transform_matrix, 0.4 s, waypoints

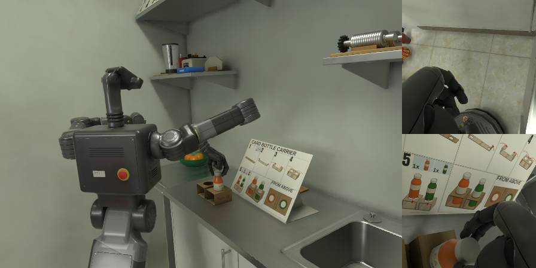R 293 -341 1053, -1 0 -100, -1 -100 0, 31, tips 15 23 124, 24 68 126, 6 69 125, -10 43 56, -22 42 51. L 515 172 1083, 0 -43 -91, 0 -91 43, 18, tips 17 -24 106, 17 -70 108, 6 -44 74, -10 -40 66, -22 -39 60. Base. Camera -983 -575 1507, 95 23 -19, 22 -97 -6
right matrix: 1.000 -0.006 -0.011 0.293 -0.006 -1.000 0.003 -0.341 -0.011 -0.003 -1.000 1.053; gripper: 0.031; thumb: 0.015 0.023 0.124; index: 0.024 0.068 0.126; middle: 0.006 0.069 0.125; ring: -0.010 0.043 0.056; little: -0.022 0.042 0.051
left matrix: 1.000 0.001 -0.001 0.515 0.001 -0.905 -0.425 0.172 -0.001 0.425 -0.905 1.083; gripper: 0.018; thumb: 0.017 -0.024 0.106; index: 0.017 -0.070 0.108; middle: 0.006 -0.044 0.074; ring: -0.010 -0.040 0.066; little: -0.022 -0.039 0.060
base: 0.000 0.000 0.000

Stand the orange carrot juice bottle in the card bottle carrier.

right matrix: 1.000 -0.005 -0.011 0.295 -0.005 -1.000 0.002 -0.341 -0.011 -0.002 -1.000 1.088; gripper: 0.054; thumb: 0.015 0.010 0.124; index: 0.024 0.083 0.126; middle: 0.006 0.084 0.125; ring: -0.010 0.040 0.060; little: -0.022 0.041 0.054
left matrix: 1.000 0.001 -0.001 0.515 0.001 -0.905 -0.426 0.172 -0.001 0.426 -0.905 1.083; middle: 0.006 -0.043 0.074; little: -0.021 -0.039 0.060
